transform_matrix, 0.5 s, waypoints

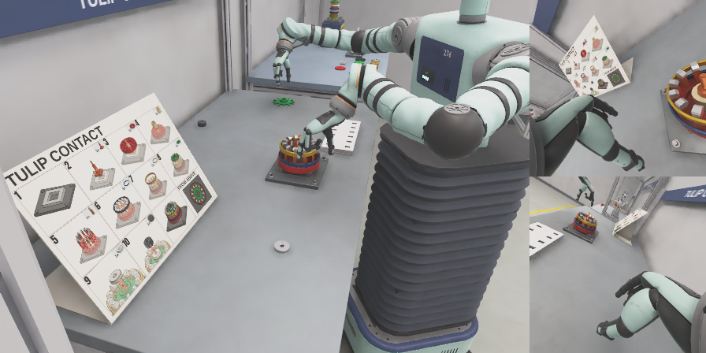R 390 -501 121, -14 19 -97, 77 64 1, 32, tips 13 8 105, 13 70 106, 5 37 62. L 459 110 126, 1 0 -100, -99 -16 -1, 51, tips 13 4 105, 13 -82 105, 5 -36 63. Base. Camera 749 912 563, -17 -84 -51, -98 20 1
right matrix: -0.625 0.767 -0.145 0.390 0.743 0.642 0.189 -0.501 0.238 0.011 -0.971 0.121; gripper: 0.032; thumb: 0.013 0.008 0.105; index: 0.013 0.070 0.106; middle: 0.005 0.037 0.062
left matrix: 0.158 -0.987 0.005 0.459 -0.987 -0.158 0.004 0.110 -0.003 -0.006 -1.000 0.126; gripper: 0.051; thumb: 0.013 0.004 0.105; index: 0.013 -0.082 0.105; middle: 0.005 -0.036 0.063
base: 0.000 0.000 0.000

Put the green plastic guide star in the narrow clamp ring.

right matrix: -0.742 0.667 -0.066 0.364 0.664 0.745 0.059 -0.593 0.089 0.000 -0.996 0.047; middle: 0.005 0.037 0.063
left matrix: 0.158 -0.987 0.006 0.458 -0.987 -0.158 0.003 0.110 -0.002 -0.006 -1.000 0.125; index: 0.013 -0.083 0.106; middle: 0.005 -0.037 0.062
